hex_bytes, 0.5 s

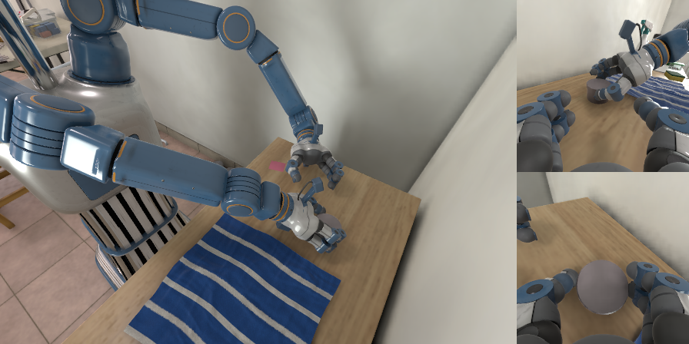R 147 488 302, 82 57 6, 18 -16 -97, 58, tips 0 -41 116, 15 37 118, -15 42 118. L 142 471 427, 2 7 -100, -98 -17 -4, 75, tips 0 50 116, 15 -48 118, -15 -48 118. Camera 538, 0 73 68, 100 0 0

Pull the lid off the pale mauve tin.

800800800800800800BB880094178D8006F87B98076C57A180080080080080080057D800800800800800800800800800
